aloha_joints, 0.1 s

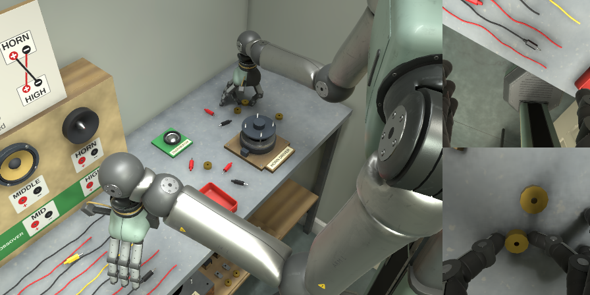R joints 11 8 39 69 7 -83 -52, 427 -537 19, 0 0 -100, 100 8 0, 24, tips 0 -21 145, 23 78 145, 0 20 146, -23 78 145. L joints 10 3 -10 104 11 -114 90, 501 194 201, 0 0 -100, 0 -100 0, 126, tips 0 76 145, 23 -74 147, 0 -74 147, -23 -74 147. Torso joints 923. Base. Camera 226 616 1001, 17 -67 -72, -97 -25 1
[0.177, 0.046, -0.180, 1.812, 0.188, -1.984, 1.568, 1.00, 0.000, 0.076, 0.145, 0.023, -0.074, 0.147, 0.000, -0.074, 0.147, -0.023, -0.074, 0.147, 0.194, 0.140, 0.683, 1.211, 0.131, -1.442, -0.902, 0.19, 0.000, -0.021, 0.145, 0.023, 0.078, 0.145, 0.000, 0.020, 0.146, -0.023, 0.078, 0.145, 0.923, 0.000, 0.000, 0.000]

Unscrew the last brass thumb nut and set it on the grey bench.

[0.177, 0.046, -0.180, 1.812, 0.188, -1.984, 1.568, 1.00, 0.000, 0.076, 0.145, 0.023, -0.074, 0.147, 0.000, -0.074, 0.147, -0.023, -0.074, 0.147, 0.194, 0.140, 0.683, 1.211, 0.131, -1.442, -0.902, 0.26, 0.000, -0.027, 0.145, 0.023, 0.085, 0.141, 0.000, 0.025, 0.146, -0.023, 0.085, 0.141, 0.923, 0.000, 0.000, 0.000]
